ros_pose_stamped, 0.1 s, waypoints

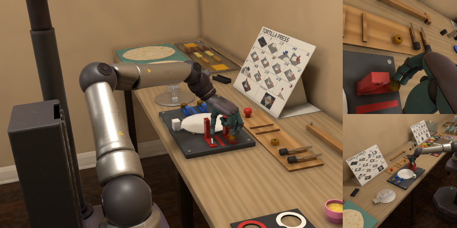R 456 404 62, 0 -1 -100, 84 -54 0, 53, tips -6 2 121, 23 70 125, 6 70 125, -10 40 66, -22 39 60. Base. Camera -15 -822 682, 21 90 -39, 97 -25 -7
pose: {position: {x: 0.4555, y: 0.4038, z: 0.0619}, orientation: {x: 0.878, y: 0.479, z: -0.003, w: 0.002}}
gripper: {position: 0.0534}
thumb: {thumb_x: -0.0061, thumb_y: 0.0019, thumb_z: 0.1209}
index: {index_x: 0.0233, index_y: 0.0705, index_z: 0.1255}
middle: {middle_x: 0.0064, middle_y: 0.0702, middle_z: 0.1252}
ring: {ring_x: -0.0099, ring_y: 0.0402, ring_z: 0.0659}
little: {little_x: -0.0217, little_y: 0.0386, little_z: 0.0598}
base: {forward: 0.0000, left: 0.0000, turn_left: 0.000}

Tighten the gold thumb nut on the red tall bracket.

pose: {position: {x: 0.4594, y: 0.4028, z: 0.0599}, orientation: {x: 0.823, y: 0.569, z: -0.004, w: -0.002}}
gripper: {position: 0.0382}
thumb: {thumb_x: 0.0109, thumb_y: 0.0209, thumb_z: 0.1249}
index: {index_x: 0.0233, index_y: 0.0707, index_z: 0.1255}
middle: {middle_x: 0.0064, middle_y: 0.0704, middle_z: 0.1252}
ring: {ring_x: -0.0099, ring_y: 0.0402, ring_z: 0.0655}
little: {little_x: -0.0216, little_y: 0.0386, little_z: 0.0599}
base: {forward: -0.0003, left: 0.0001, turn_left: -0.002}
